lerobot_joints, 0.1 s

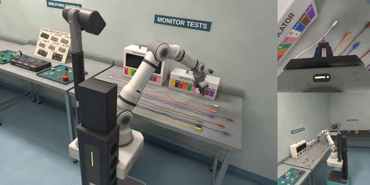R joints 33 27 92 -9 38 18, 591 -369 914, 29 -29 -91, -71 -70 0, 13. Torso joints 351. Base. Camera -748 -417 1557, 82 32 -47, 40 -91 7
{"j1.pos": 33.0, "j2.pos": 26.8, "j3.pos": 91.7, "j4.pos": -8.6, "j5.pos": 38.2, "j6.pos": 18.1, "grip.pos": 12, "t1.pos": 350.7, "forward.pos": 0.0, "left.pos": 0.0, "turn_left.pos": 0.0}

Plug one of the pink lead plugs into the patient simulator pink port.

{"j1.pos": 32.1, "j2.pos": 25.3, "j3.pos": 94.1, "j4.pos": -2.8, "j5.pos": 36.2, "j6.pos": 6.3, "grip.pos": 0, "t1.pos": 350.7, "forward.pos": -0.2, "left.pos": 0.0, "turn_left.pos": 0.0}
